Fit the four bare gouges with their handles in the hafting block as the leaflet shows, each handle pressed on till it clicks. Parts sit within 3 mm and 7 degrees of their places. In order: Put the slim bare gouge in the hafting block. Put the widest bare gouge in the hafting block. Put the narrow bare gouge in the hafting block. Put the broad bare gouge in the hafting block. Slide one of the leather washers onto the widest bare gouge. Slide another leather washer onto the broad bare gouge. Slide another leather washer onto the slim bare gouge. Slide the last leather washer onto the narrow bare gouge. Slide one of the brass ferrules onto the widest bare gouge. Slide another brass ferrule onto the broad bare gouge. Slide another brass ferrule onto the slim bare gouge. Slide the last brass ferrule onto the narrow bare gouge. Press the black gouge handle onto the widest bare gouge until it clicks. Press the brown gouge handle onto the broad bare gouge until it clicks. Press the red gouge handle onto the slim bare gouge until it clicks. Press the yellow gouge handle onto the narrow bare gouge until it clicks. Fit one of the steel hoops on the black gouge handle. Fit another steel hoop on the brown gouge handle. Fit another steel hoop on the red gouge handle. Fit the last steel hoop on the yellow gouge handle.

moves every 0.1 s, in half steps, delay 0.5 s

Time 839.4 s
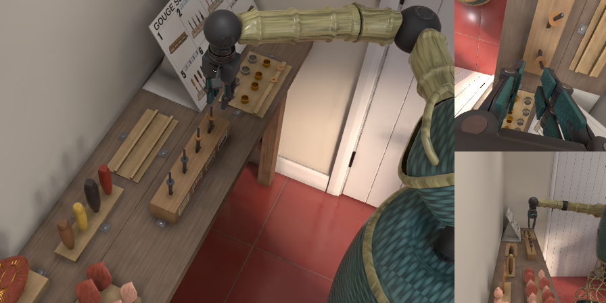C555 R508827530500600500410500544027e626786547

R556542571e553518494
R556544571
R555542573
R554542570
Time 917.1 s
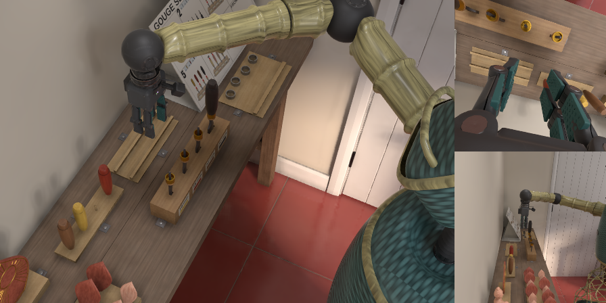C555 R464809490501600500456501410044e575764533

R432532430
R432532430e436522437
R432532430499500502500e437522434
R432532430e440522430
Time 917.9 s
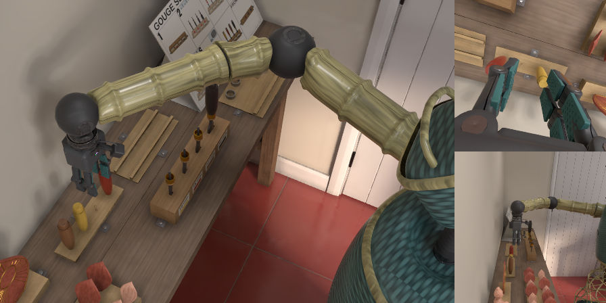C555 R433823459501600500456501410044e542770508

hold
hold
R500500500
R499506498
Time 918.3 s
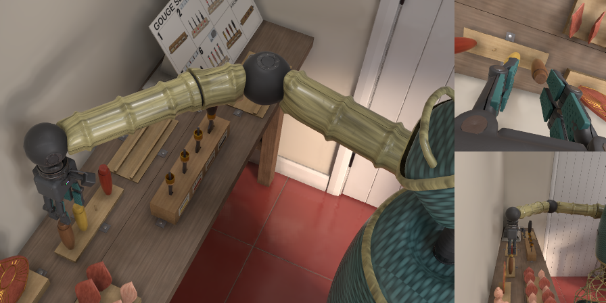C555 R420829445501600500457500410044e530774493

R499524496
R500540494502502501500
R500550494
R501554496
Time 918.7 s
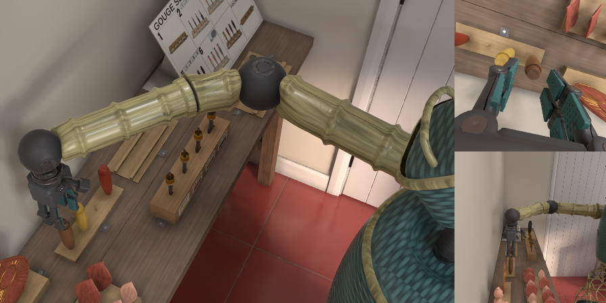C555 R418830443500600500457500410044e528774491

R500554500
R502548501
R502538501
R500524500
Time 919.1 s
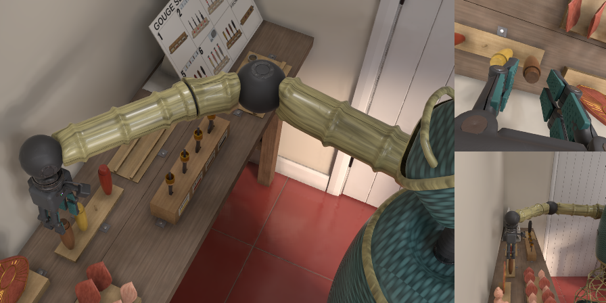C555 R418835443500600501457500410044e528776491

R500512500
hold
R500500500500500500460
R500498500500500500460
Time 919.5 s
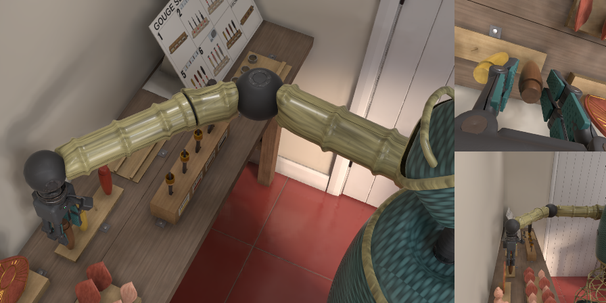C555 R418847442500600501456501410044e528782490

R501498498500500500460
hold
hold
R500484500
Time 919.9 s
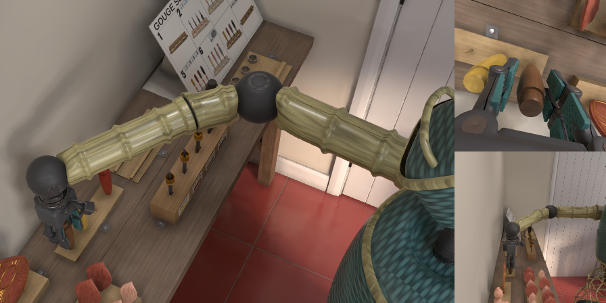C555 R418850442500600501456501410044e528784490

R500462500
R504432501
R508410502
R532414513e522464533
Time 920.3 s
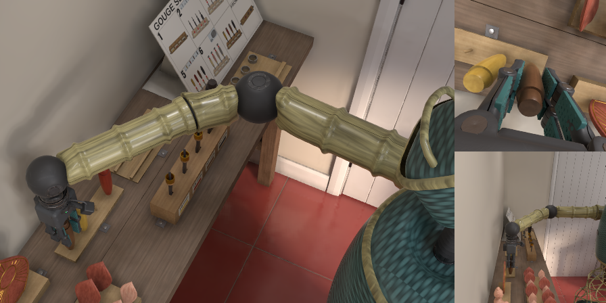C555 R418850442500600501456501410029e528784490

R564430523
R585446537
R593454541
R590462549
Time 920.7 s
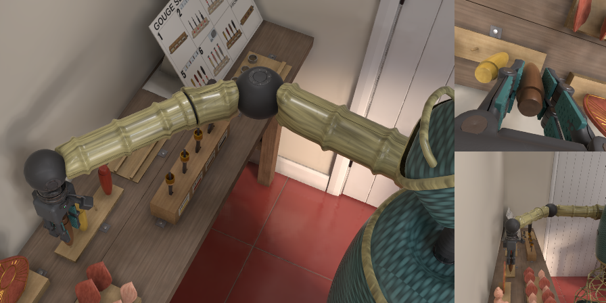C555 R418844442500600501456501410028e528779491

R586468558
R583474570
R577478576e578498564
R573480582
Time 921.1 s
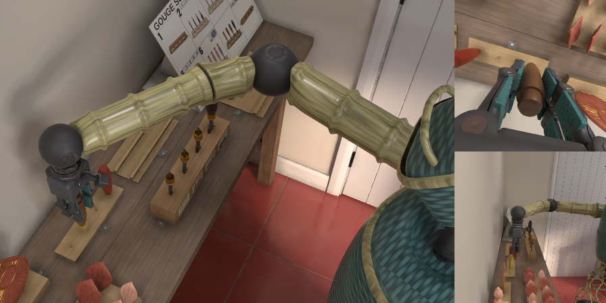C555 R430826447499600501456501410028e537772502

R571482583
R571482583
R573484584e588500550
R573484584
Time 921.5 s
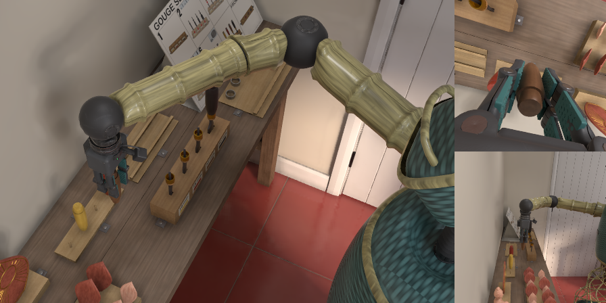C555 R449818459499600501456500410028e554767519

R571486583
R569484583
R569484583e587498531
R563488573e576502524
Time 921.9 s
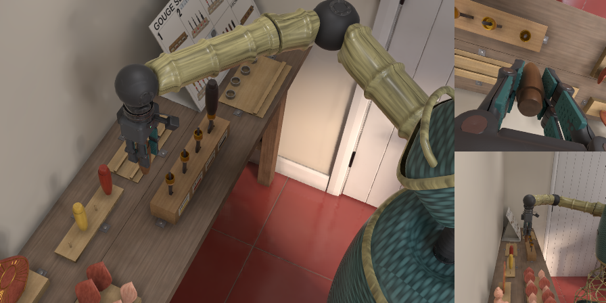C555 R463814474499600501456500410028e572766531

R551494559e563506519
R531506537
R516518519
R507518506
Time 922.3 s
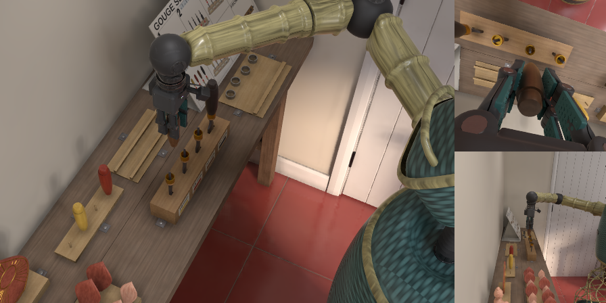C555 R481810495499600501456500410028e592765540

hold
hold
R498498499
hold
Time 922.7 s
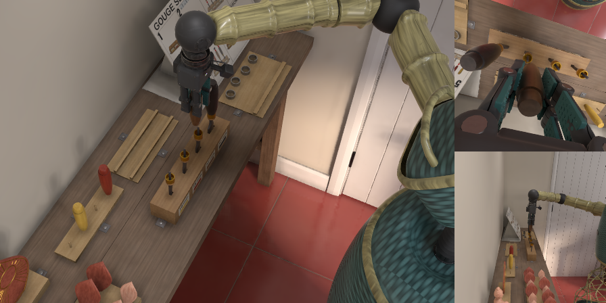C555 R492809508500600500456500410028e606766544

hold
R501502498
R501506498
R500510500
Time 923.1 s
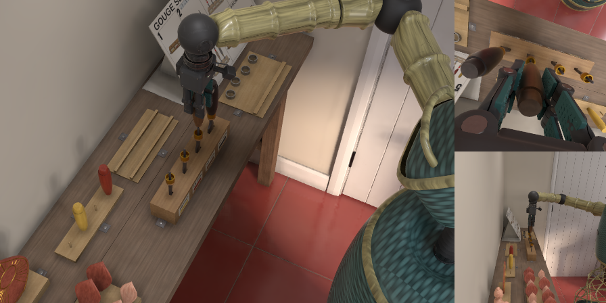C555 R493812509500600501456500410028e607767545

R500510500
R501510498
R499510498
R498510499
